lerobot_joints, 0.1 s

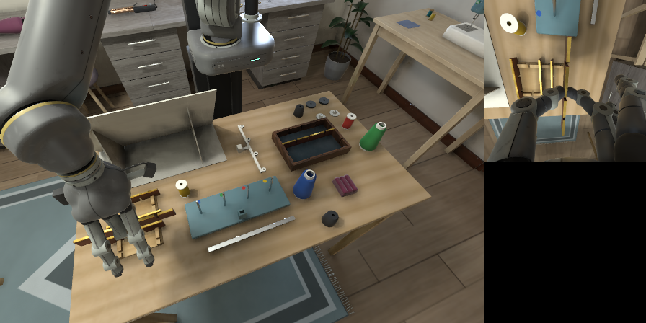R joints 34 42 -2 82 -9 59 -57, 609 -369 941, 11 0 -99, 99 3 11, 0, tips 0 -12 175, 30 97 176, 0 10 178, -30 94 176. Torso joints 755. Camera 855 -185 1418, -55 18 -81, 32 95 0
{"j1.pos": 33.9, "j2.pos": 42.3, "j3.pos": -2.2, "j4.pos": 82.4, "j5.pos": -8.9, "j6.pos": 58.6, "j7.pos": -57.3, "grip.pos": 0, "thumb_x.pos": 0.0, "thumb_y.pos": -11.7, "thumb_z.pos": 175.2, "index_x.pos": 30.3, "index_y.pos": 97.4, "index_z.pos": 175.5, "middle_x.pos": 0.0, "middle_y.pos": 10.0, "middle_z.pos": 177.7, "ring_x.pos": -30.3, "ring_y.pos": 94.2, "ring_z.pos": 176.2, "t1.pos": 755.0}

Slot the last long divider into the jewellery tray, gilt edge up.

{"j1.pos": 31.5, "j2.pos": 35.3, "j3.pos": -2.4, "j4.pos": 90.6, "j5.pos": -8.9, "j6.pos": 57.5, "j7.pos": -54.7, "grip.pos": 0, "thumb_x.pos": 0.0, "thumb_y.pos": 5.8, "thumb_z.pos": 166.4, "index_x.pos": 30.3, "index_y.pos": 97.8, "index_z.pos": 175.3, "middle_x.pos": 0.0, "middle_y.pos": -17.4, "middle_z.pos": 162.7, "ring_x.pos": -30.3, "ring_y.pos": 94.3, "ring_z.pos": 176.1, "t1.pos": 754.9}
